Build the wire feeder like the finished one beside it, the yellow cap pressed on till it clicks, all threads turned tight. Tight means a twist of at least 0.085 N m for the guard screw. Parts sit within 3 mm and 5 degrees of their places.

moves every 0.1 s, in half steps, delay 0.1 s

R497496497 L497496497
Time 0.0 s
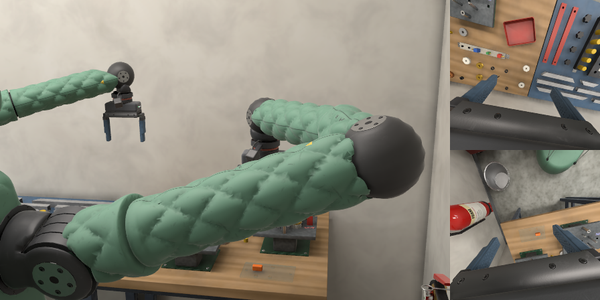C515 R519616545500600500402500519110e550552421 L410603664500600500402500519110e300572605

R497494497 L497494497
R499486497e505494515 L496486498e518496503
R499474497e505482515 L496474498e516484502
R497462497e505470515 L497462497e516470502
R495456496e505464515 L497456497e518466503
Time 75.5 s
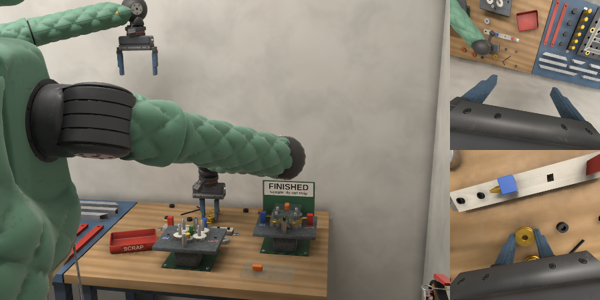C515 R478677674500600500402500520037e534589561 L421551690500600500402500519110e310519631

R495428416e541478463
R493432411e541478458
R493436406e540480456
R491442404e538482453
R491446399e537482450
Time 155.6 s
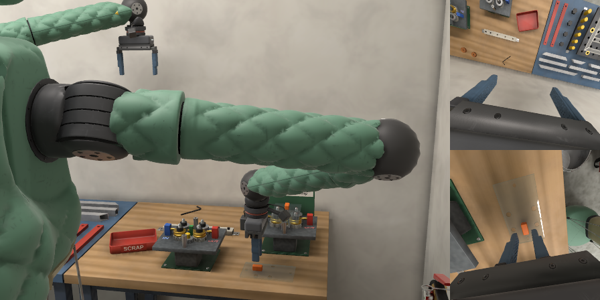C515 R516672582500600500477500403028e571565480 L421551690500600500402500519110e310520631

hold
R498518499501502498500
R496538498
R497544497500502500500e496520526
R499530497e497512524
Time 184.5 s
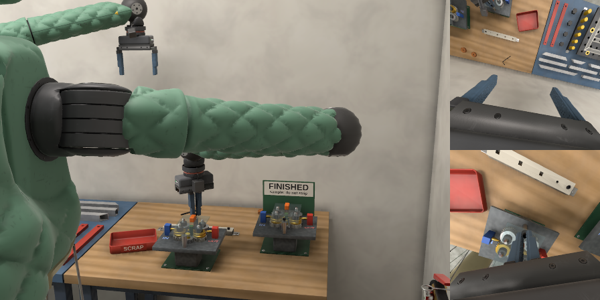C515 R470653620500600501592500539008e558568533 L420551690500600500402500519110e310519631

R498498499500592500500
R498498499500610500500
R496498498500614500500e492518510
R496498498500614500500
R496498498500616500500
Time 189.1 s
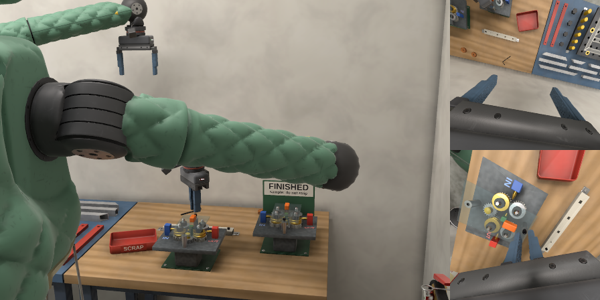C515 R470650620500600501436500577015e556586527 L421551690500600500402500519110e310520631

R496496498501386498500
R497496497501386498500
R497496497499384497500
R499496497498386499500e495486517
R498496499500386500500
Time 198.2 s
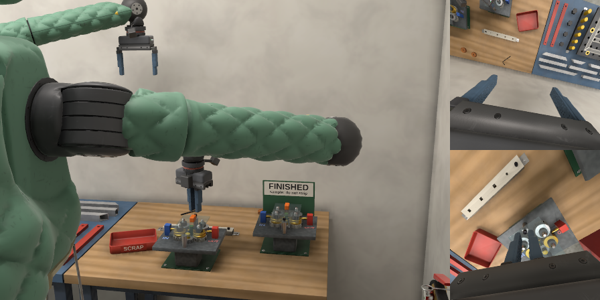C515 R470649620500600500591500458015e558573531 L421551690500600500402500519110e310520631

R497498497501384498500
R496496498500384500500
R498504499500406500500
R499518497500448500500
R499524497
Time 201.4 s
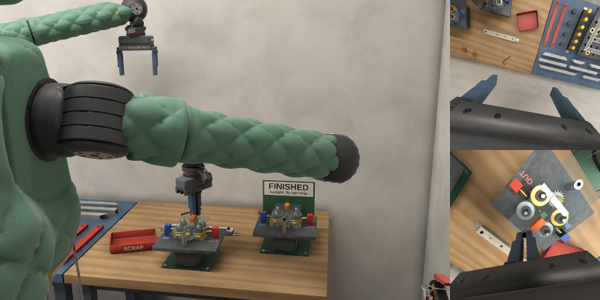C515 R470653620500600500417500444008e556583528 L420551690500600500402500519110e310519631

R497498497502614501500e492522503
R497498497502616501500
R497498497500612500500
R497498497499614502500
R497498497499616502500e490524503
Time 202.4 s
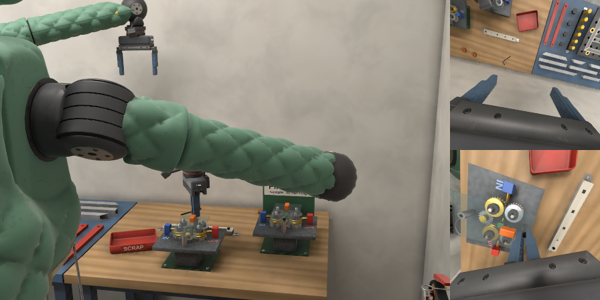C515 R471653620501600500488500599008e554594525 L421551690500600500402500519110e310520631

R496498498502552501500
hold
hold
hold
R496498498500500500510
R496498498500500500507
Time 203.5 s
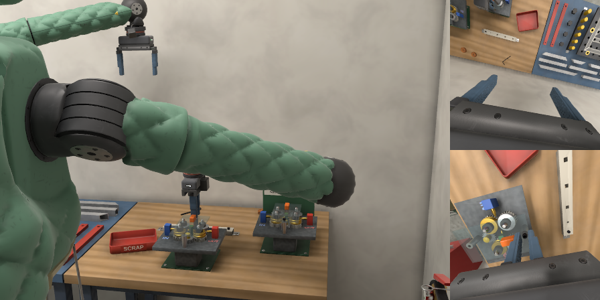C515 R470653620501600500521499598015e554595525 L420551690500600500402500519110e310520631

R499486497
hold
hold
R496498498500456500485
R496496498500412500500e498486514
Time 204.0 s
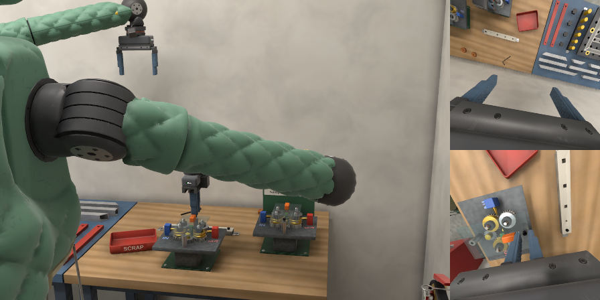C515 R470651620500600500519499598015e554594525 L420551690500600500402500519110e310520631

R498496499500392500500
R498496499500390500500
R497498497500392500500e498484516
R497496497501390498500
R496496498501390498500
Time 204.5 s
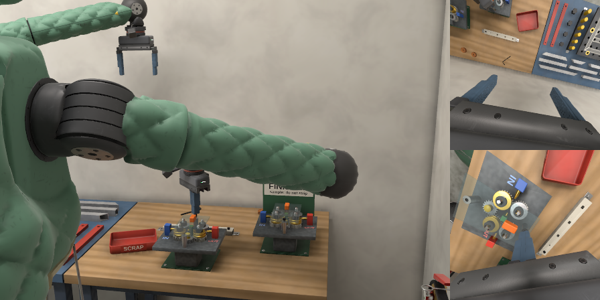C515 R471651620500600501430500572000e556589526 L421551690500600500402500519110e310520631

R496496498500390500500e497484518
R496496498498392499500
R498496499499392497500
R496498498501390498500
R496496498500390500500e499484513
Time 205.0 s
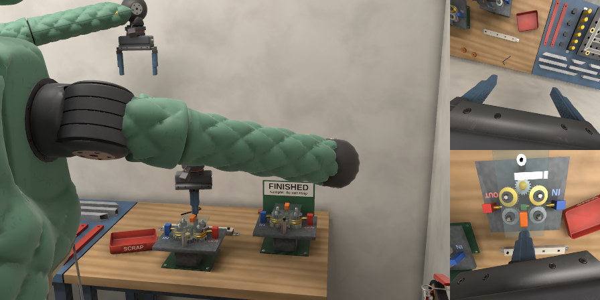C515 R470651620501600500402501482000e556584528 L421551690500600500402500519110e310520631

R497496497500390500500
R498496499501392498500
R498498499501392498500
R498496499500392500500e496486516
R497498497498392499500
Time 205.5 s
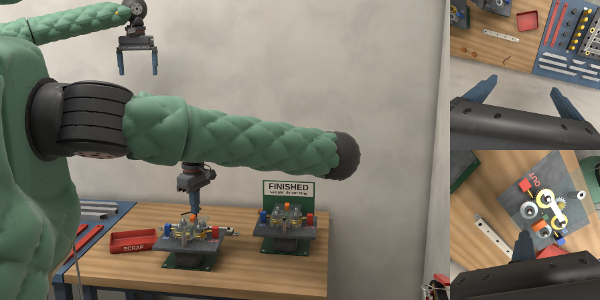C515 R470651620500600501461501408000e557580529 L420551690500600500402500519110e310520631

R499496497501392498500
R497496497501392498500
R499494497500390500500e496486516
R496496498498388499500
R498498499500388500500
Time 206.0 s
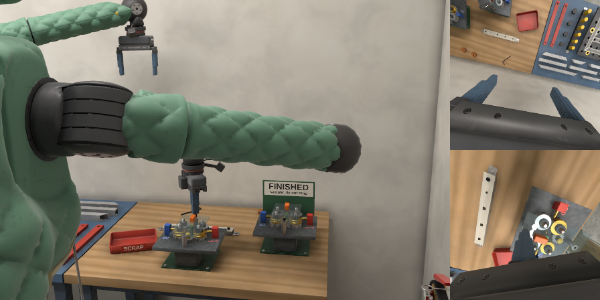C515 R470651620500600500554500416000e557575530 L421551690500600500402500519110e310520631

R497498497501390498500
R499496497501390498500e497488514
R497496497500390500500
R498496499500392500500
R499498497500390500500
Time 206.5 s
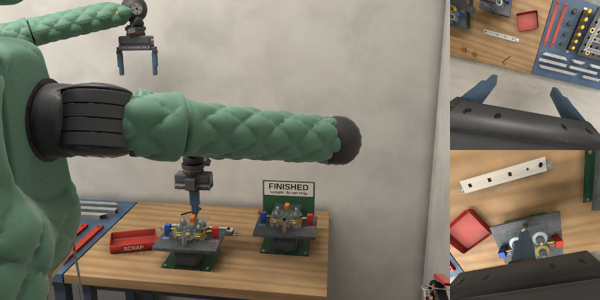C515 R470651620500600500600500498000e558572531 L421551690500600500402500519110e310520631

R499498497501396498500e494490515
R498502499501434498500
R496510498500474500500
R496522498
R497526497500508500500
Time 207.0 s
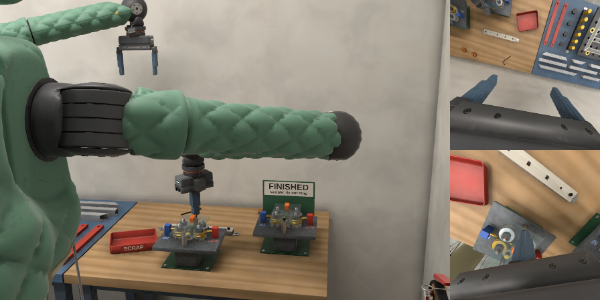C515 R470652620500600501584500554000e558571532 L420551690500600500402500519110e310520631

R497530497500546500500
R497530497499588502500
R497530497499610502500e491530505
R496530498497616501500e490528509
R496530498499618502500e491530505
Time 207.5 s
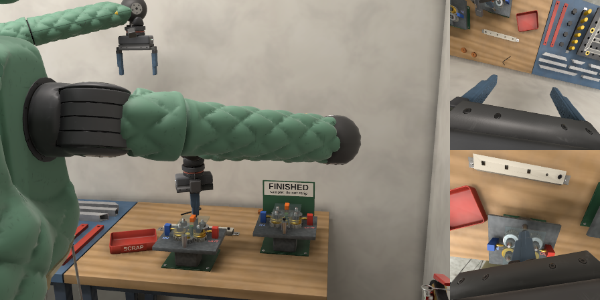C515 R470653620500600501600500497000e557573532 L421551690500600500402500519110e311520631

R496530498499616502500e490536503
R496530498499618502500e491536501
R496530498500618500500e493530501
R496530498500616500500
R496530498502616501500
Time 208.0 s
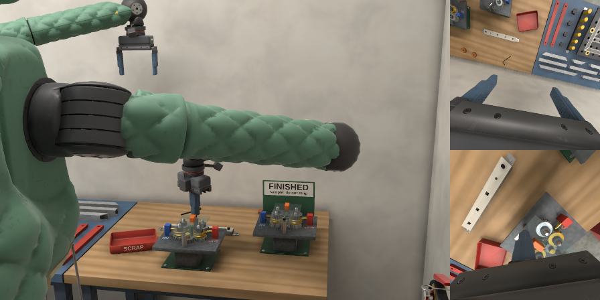C515 R470653620501600500550500413000e557578531 L421551690500600500402500519110e311520631

R496530498501616503500
R496530498501616503500
R496530498499618502500e490530503
R496530498500616500500
R496530498500618500500
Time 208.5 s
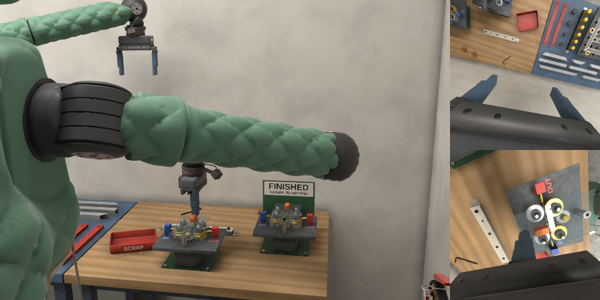C515 R470653620500600500451500413000e556583529 L420551690500600500402500519110e311520631

R496528498501616503500
R498528499501616503500
R498528499501616503500e490532498
R498528499500616500500e489532500
R498528499500618500500e487536499
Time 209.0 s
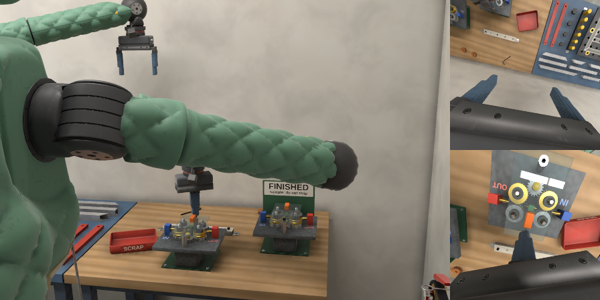C515 R470653620500600500400500495000e555588527 L420551690500600500402500519110e311520631

R498528499502618501500e488536497
R498528499502618501500e489536495
R498528499502618501500e488536497
R498528499502616501500e486536497
R497528501502616501500e486538497
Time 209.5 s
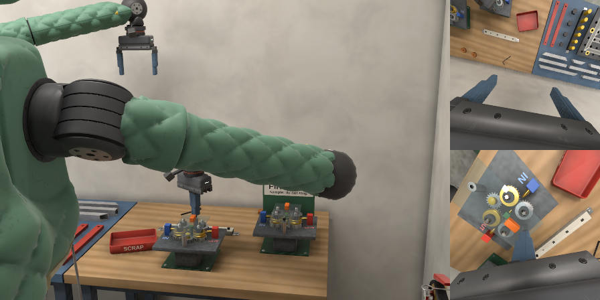C515 R471653619500600500444500583000e554593526 L421551690500600500402500519110e311520631

R497528501502614501500e486536497
R497528501502586501500
R497528503502554501500
R497528503500528500500
hold
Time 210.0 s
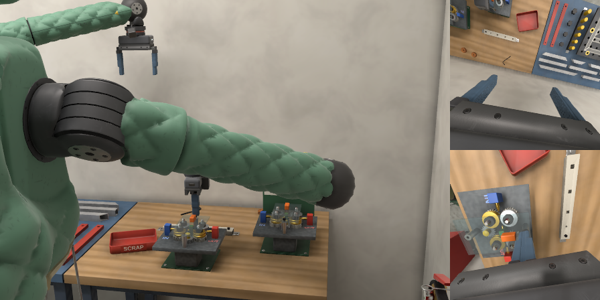C515 R471653619500600500513500599000e553597525 L420551690500600500402500519110e311520631

hold
R497494501
R496464500
R496458500
hold
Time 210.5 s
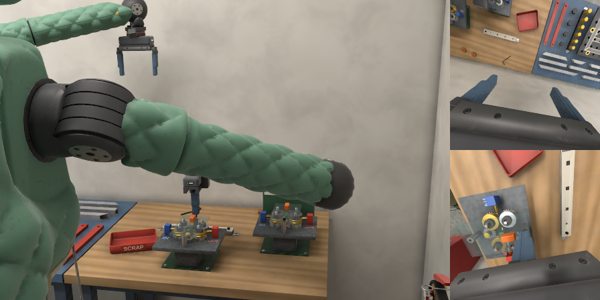C515 R471649620500600499515501599000e553596525 L421552691500600499402500519110e310520631

R497490492503500499500
hold
hold
hold
hold
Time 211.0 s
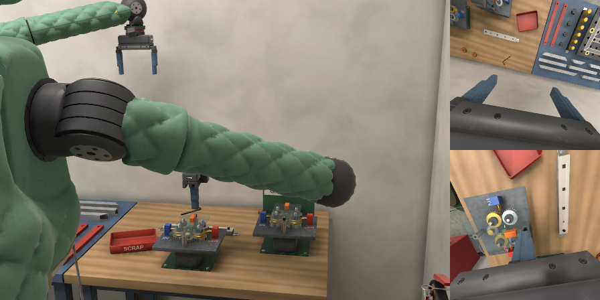C515 R470647619500600501515499599000e554596524 L420551690500600500402500519110e310520631

R497500501
R497500501
hold
hold
hold
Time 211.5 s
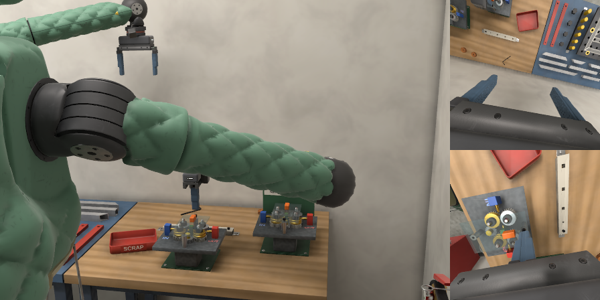C515 R471648620500600501516499599000e554596525 L420551690500600500402500519110e310520631

hold
R508500512500494500522
R520504525500484500500
R533512541500474500500
R540520551500468500500
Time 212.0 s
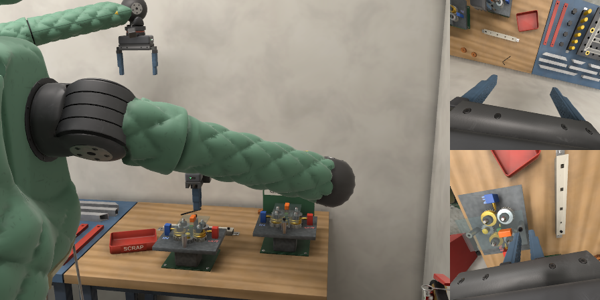C515 R474649624500600500508500600022e553595526 L421551690500600500402500519110e310520631

R545532559500464500500e486500529
R547542560501462498500
R549550561501460498500
R547554560501462498500
R546554557502464501500
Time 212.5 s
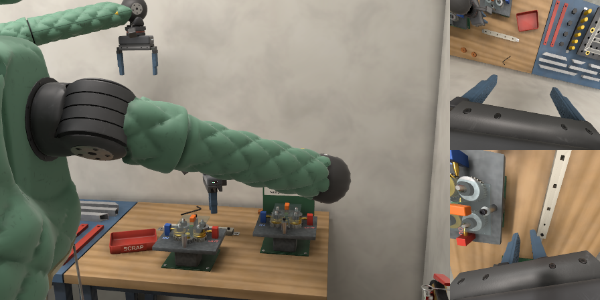C515 R486660639500600500475500597022e551596531 L421551690500600500402500519110e310520631

R540554551502468501500
R532544539503474499500
R521530528501482498500
R511514515501490498500
R500502504
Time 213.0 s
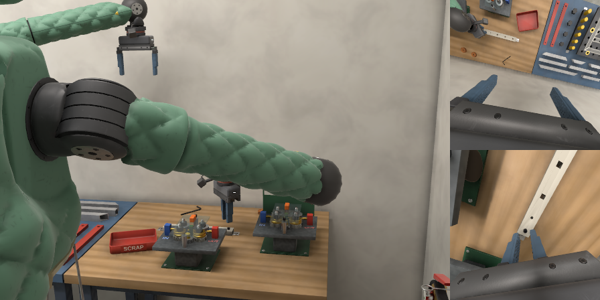C515 R495672650500600500453500588022e547599535 L421551690500600500402500519110e310519631

hold
hold
R499496497
hold
R499494497
R498492495
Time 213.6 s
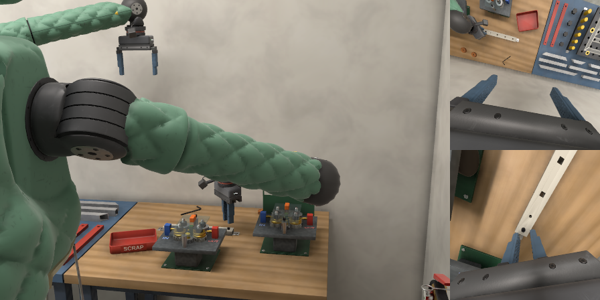C515 R496672650500600500453500588022e547599535 L421551690500600500402500519110e310519631

hold
hold
hold
R497516497e488510514
R500532496e486514514
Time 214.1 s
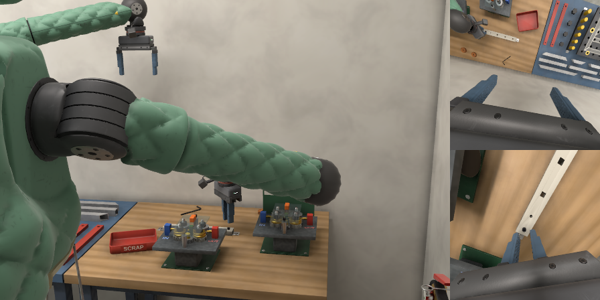C515 R496672650500600500453500588022e547598535 L420551690500600500402500519110e310520631

R500534496e486516514
R499524497
R497512497
hold
hold
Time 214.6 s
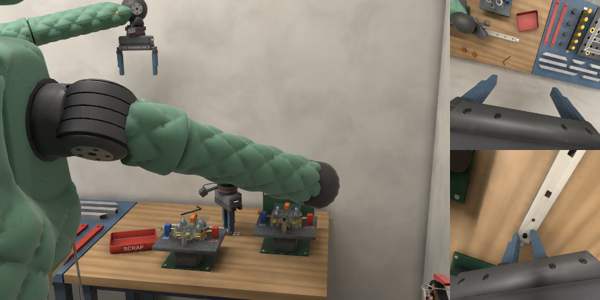C515 R496679649500600500453500588022e547600535 L421551690500600500402500519110e310520631

R498496499500498500478
hold
hold
hold
R496494498
R497476497
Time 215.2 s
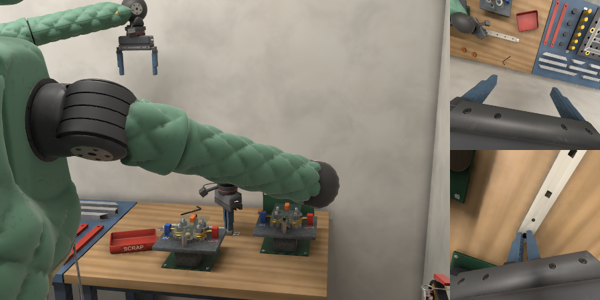C515 R496679649500600500452500588008e547600535 L421551690500600500402500519110e310520631

R496454494
R489430478500494500500
R477420461500488500500
R469420442500482500500
R464426429500478500500e521472480
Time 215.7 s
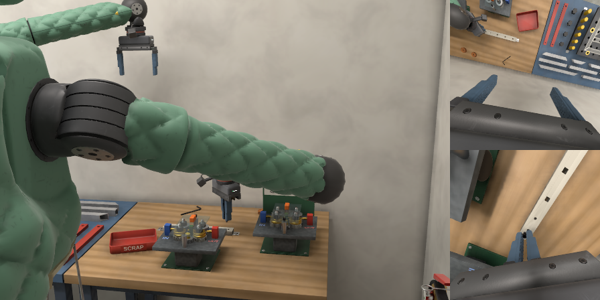C515 R493664644500600501447499585008e552594530 L421551690500600500402500519110e310520631

R458434423500476500500e520474478
R456438417498474499500e518478477
R455448415498472499500e516482476
R454454412497470501500
R451462407497470501500
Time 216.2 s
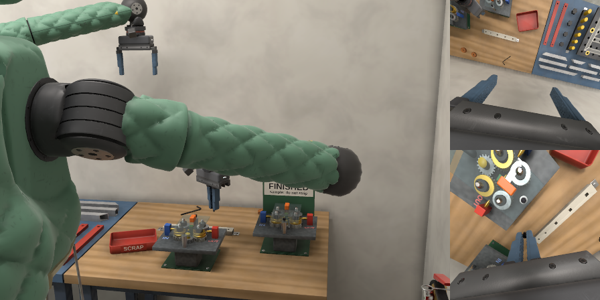C515 R482649624501600501429500571008e558587521 L420551690500600500402500519110e310520631

R450470404498470499500
R448480404500470500500
R448492404500470500500
R452508411497470501500e507500483
R457520420497474501500
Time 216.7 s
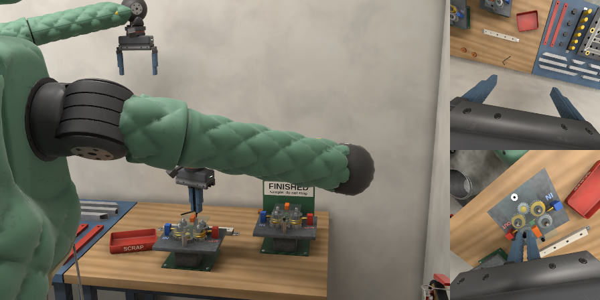C515 R470644600501600501413500549008e562585513 L420551690500600500402500519110e310520631

R468524440500480500500
R477524456500486500500
R487512480
hold
hold
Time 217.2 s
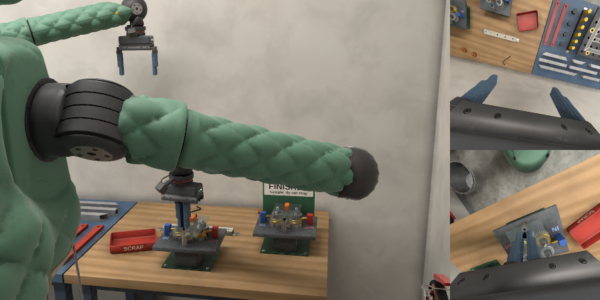C515 R464650588500600501407500537008e562586510 L421551690500600500402500519110e310520631

hold
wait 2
R499502497
R499506497
R499510497
R498510499
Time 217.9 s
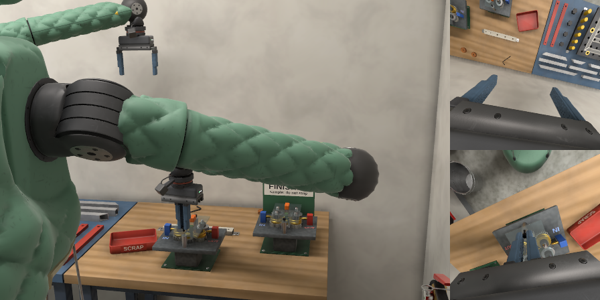C515 R464651588500600501407500537008e562587510 L421551690500600500402500519110e310520631

R498510499
R498508499
R499506497
R499496497
hold
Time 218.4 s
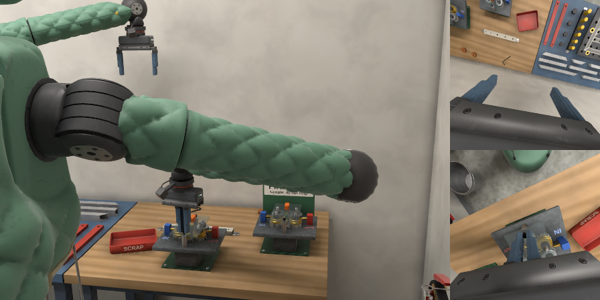C515 R464653588500600501407500537008e562588510 L420551690500600500402500519110e310520631

hold
hold
hold
hold
R498496499500542500500
R498496499500584500500
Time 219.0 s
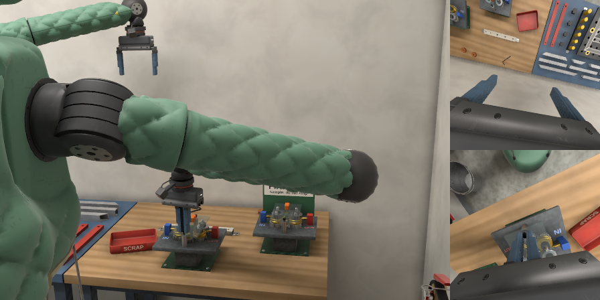C515 R464653588500600501408500539008e562588509 L420551690500600500402500519110e310520631

R498496499500606500500
R496496498500606500500e496518500
R496496498500608500500
R496496498500606500500
R496496498500606500500
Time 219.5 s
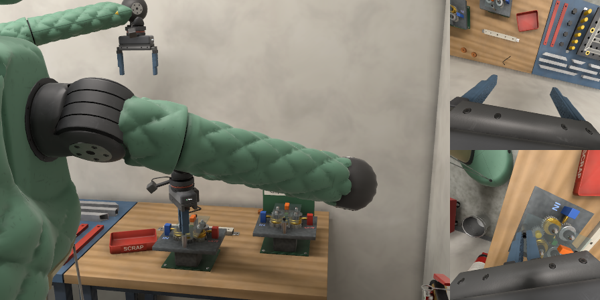C515 R464653588500600500477500597008e560593508 L421551690500600500402500519110e310520631

R496496498502598501500e492520499
R496496500502564501500
hold
hold
hold
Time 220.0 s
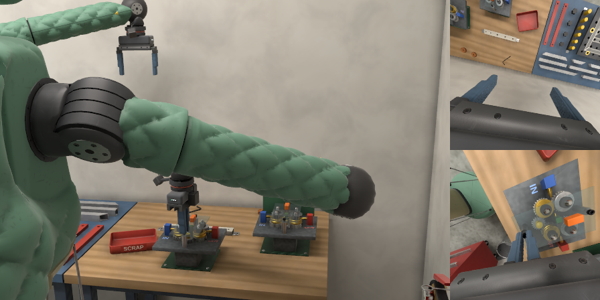C515 R464653588500600500534500594008e560596507 L421551690500600500402500519110e310520631

R498496499500500500500
hold
hold
hold
R496498498500498500510
R496498498500498500506
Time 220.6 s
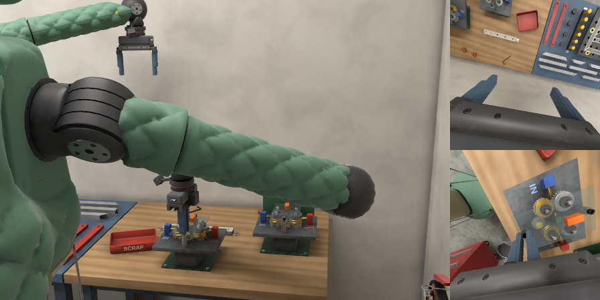C515 R464653588500600500534500594012e560595507 L420551690500600500402500519110e310520631

hold
R498496499
R499496497500490500500
R498496499502470501500
R496496498502452501500
